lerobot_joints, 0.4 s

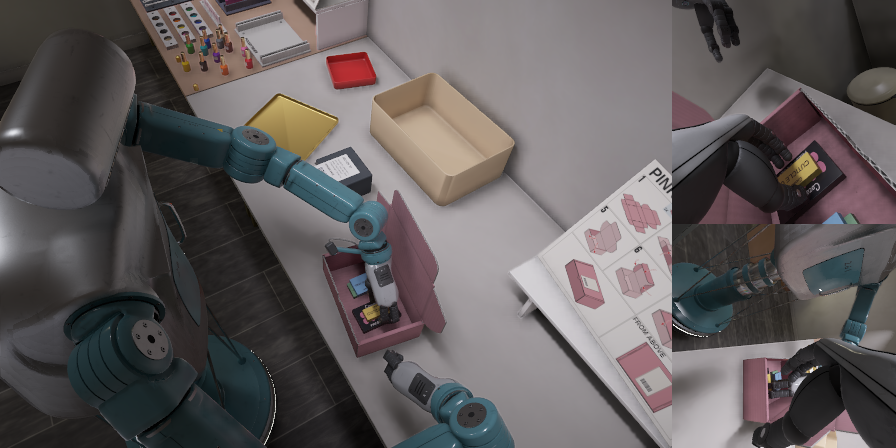R joints 39 48 -10 83 98 -104 -119, 473 -338 180, 39 30 -87, -58 82 3, 73, tips 15 3 124, 21 91 125, 4 90 125. L joints 70 -8 -82 43 89 -49 -47, 503 -135 42, 0 0 -100, -5 100 0, 35, tips 15 -21 125, 21 -71 125, 4 -71 126. Torso joints 302. Base. Camera 229 -534 1030, 22 53 -81, 93 -38 1
{"right_j1.pos": 38.9, "right_j2.pos": 47.8, "right_j3.pos": -9.9, "right_j4.pos": 83.0, "right_j5.pos": 98.2, "right_j6.pos": -103.7, "right_j7.pos": -118.6, "right_grip.pos": 76, "right_thumb_x.pos": 15.0, "right_thumb_y.pos": 2.6, "right_thumb_z.pos": 124.4, "right_index_x.pos": 20.8, "right_index_y.pos": 91.0, "right_index_z.pos": 125.2, "right_middle_x.pos": 4.0, "right_middle_y.pos": 90.4, "right_middle_z.pos": 125.1, "left_j1.pos": 69.7, "left_j2.pos": -8.4, "left_j3.pos": -82.1, "left_j4.pos": 43.1, "left_j5.pos": 89.2, "left_j6.pos": -49.5, "left_j7.pos": -47.0, "left_grip.pos": 36, "left_thumb_x.pos": 15.2, "left_thumb_y.pos": -21.4, "left_thumb_z.pos": 124.6, "left_index_x.pos": 20.8, "left_index_y.pos": -71.4, "left_index_z.pos": 125.4, "left_middle_x.pos": 4.3, "left_middle_y.pos": -71.4, "left_middle_z.pos": 125.5, "t1.pos": 302.3, "forward.pos": 0.0, "left.pos": 0.0, "turn_left.pos": 0.0}

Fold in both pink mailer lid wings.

{"right_j1.pos": 44.5, "right_j2.pos": 46.0, "right_j3.pos": -16.6, "right_j4.pos": 80.5, "right_j5.pos": 97.3, "right_j6.pos": -100.0, "right_j7.pos": -116.7, "right_grip.pos": 76, "right_thumb_x.pos": 15.1, "right_thumb_y.pos": 2.7, "right_thumb_z.pos": 124.4, "right_index_x.pos": 20.7, "right_index_y.pos": 91.2, "right_index_z.pos": 125.1, "right_middle_x.pos": 4.1, "right_middle_y.pos": 90.1, "right_middle_z.pos": 124.9, "left_j1.pos": 78.0, "left_j2.pos": 0.6, "left_j3.pos": -83.7, "left_j4.pos": 61.0, "left_j5.pos": 90.5, "left_j6.pos": -53.1, "left_j7.pos": -37.7, "left_grip.pos": 47, "left_thumb_x.pos": 15.2, "left_thumb_y.pos": -14.4, "left_thumb_z.pos": 124.6, "left_index_x.pos": 20.8, "left_index_y.pos": -79.4, "left_index_z.pos": 125.4, "left_middle_x.pos": 4.3, "left_middle_y.pos": -79.4, "left_middle_z.pos": 125.5, "t1.pos": 302.3, "forward.pos": 0.1, "left.pos": -0.2, "turn_left.pos": 0.0}
